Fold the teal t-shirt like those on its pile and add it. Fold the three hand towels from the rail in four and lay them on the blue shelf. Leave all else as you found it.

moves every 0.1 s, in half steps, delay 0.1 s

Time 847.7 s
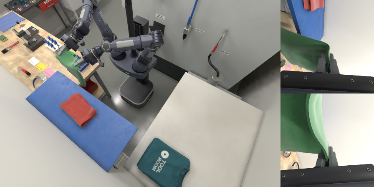C566 R368664399436526427485403479006e404651520 L398664377413523457485403479007e527653415

hold
hold
hold
hold
hold
R498498499 L498498499
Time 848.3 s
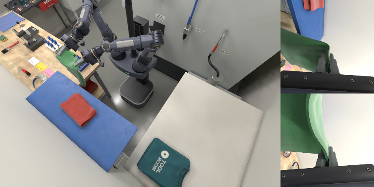C566 R368664399436526427485403479006e404651520 L398664377413523457485403479007e527653415

R494500491 L494500491
R485500481498500500500 L487500480498500500500
R481502472 L481502474
R475500465498500500500 L474500467499500502500
R471500462496500501500 L471502462499500502500
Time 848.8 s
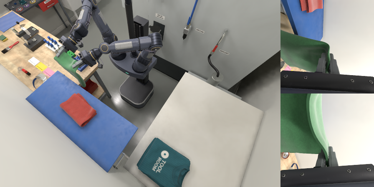C566 R365664395436525427486403480006e404650516 L396664373413522457485403480007e524654411

R468500458497500503500 L469502456
R468502458 L469502456496500501500
R469502456 L470500458
R469500456498500500500 L468500458
R470500458 L469500456
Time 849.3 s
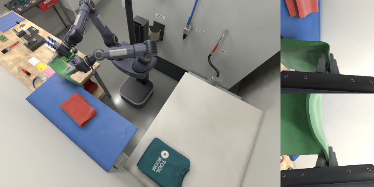C566 R357665384436523427487403481006e402650505 L387665362412521457486403481007e516658401

R468500458 L469500456
R467500456 L470500458
R467500456 L467500456
R467502454 L467500454
R467500454 L467500454
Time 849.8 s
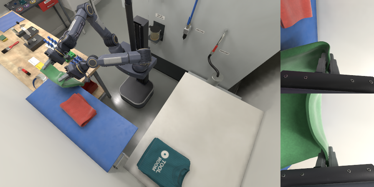C566 R348666372436523427487403481006e400652492 L379666350412521457486403481007e506665391

R469500454 L469500454
R470500458500500500500 L469500456
R472500459 L472500459
R472500461 L472502461502498500500
R476502467500500498500 L476504467
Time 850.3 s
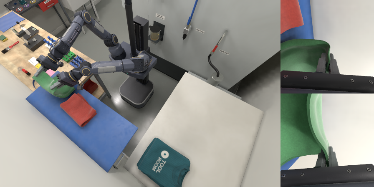C566 R339666359436523427487403481006e396656479 L370666338412521457486403481007e495673384

R479504472501500498500 L479504470502500500500
R481506474503500497500 L481504474501500498500
R484508475505500497500 L484508477505500497500
R488512484507500496500 L490514484507500494500
R496516493509500494500 L496518493509500494500
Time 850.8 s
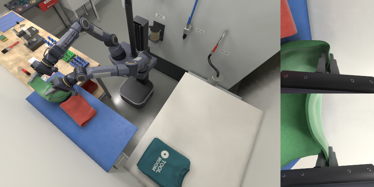C566 R333668351436527428484404478006e392662469 L364668329413523457485404478007e485680381

R502520501510500491500 L500520502510500491500
R503522505512500491500 L506522507514500491500
R506522509514500491500 L506524509516500488500
R509522510514500491500 L509522510514500491500
R509518510512500491500 L507516513510500491500
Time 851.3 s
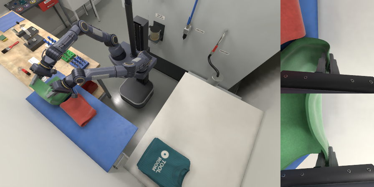C566 R333673350439538431478408469006e390665466 L364674328415534460478408468007e481682381

R506510509509500494500 L508508508507500494500
R504504507 L506504507505500497500
hold
hold
hold
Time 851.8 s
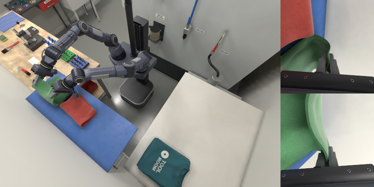C566 R334676352441545433474411463006e390665465 L365677330417540462474411462007e481682381

hold
hold
L500496502
hold
L501498504
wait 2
R503500503501500498500 L503500503502500500500
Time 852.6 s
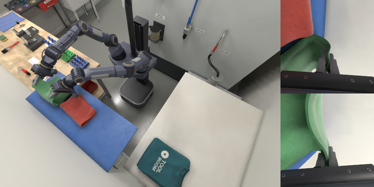C566 R334676352441545433474411463006e390665465 L365676330417540462474411462007e480682381

R505502505503500497500 L503502505503500497500
R506506509509502494500 L506506509507502494500
R509508512511502493500 L507508513510502491500
R510510516512502491500 L509512512514502491500
R513512520514502491500 L510514516514502491500
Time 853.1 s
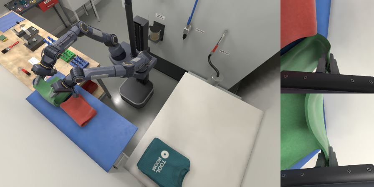C566 R335678353442551437470414458006e390666464 L365678331418546466470415458007e479683382

R513514522514502489500 L512516518514502491500
R515518521516502488500 L513516520514504489500
R516516523516504488500 L513516522516504488500
R518518525514504489500 L513518522516504488500
R520518526514504491500 L518518523514504489500
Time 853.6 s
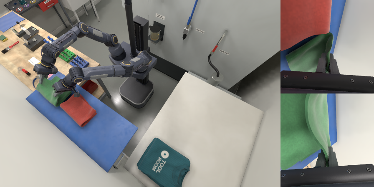C566 R338682358446565446461424448006e390666463 L368682336422557475461424448007e477683383

R521518528514504491500 L518518525512504489500
R521518528512504491500 L518516523512504491500
R516514525510504491500 L515516519510504491500
R513510520507504494500 L512512516509502494500
R509506512505502495500 L507508513505502497500
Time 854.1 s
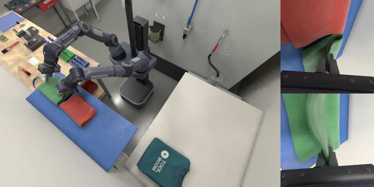C566 R343687364450574455454433442006e391665464 L372687340426566483453433442007e477683382

L506502507
hold
hold
hold
R500496502500500500515 L500496502500500500514
R500492502500500500519 L500494500500500500518
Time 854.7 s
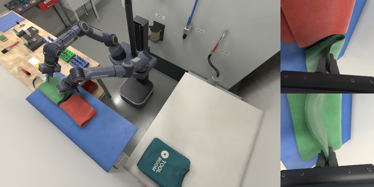C566 R343687365451575456452435442006e391665464 L372687341427566485452434442007e478683382

R500492502 L500492502
R502494501500500500520 L503492503500500500519
R508494506 L508494508
R511496514 L511496514
R515494521 L517496519
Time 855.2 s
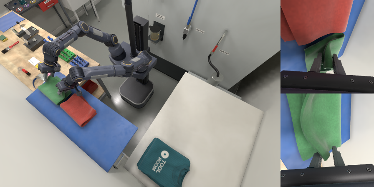C566 R344686365451575456452435441026e392665464 L372686342427567485452434442026e477683383

R518496523 L518494523
R520494524 L520492524
R522492526500500500503 L522492526500500500503
R523488528 L525490527
R525488529500500500506 L525490529500500500506
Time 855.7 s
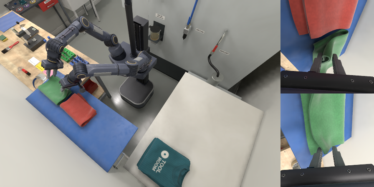C566 R348685371451575456452434442026e393661471 L377685347427566485453434441026e485680381

R525488529 L525488529
R526484531499500502509 L526484533498500500504
R526480531497498503500 L527480535497498503500
R526478531495498503500 L529476534495498503500
R523478529495496503500 L528476532495496503500
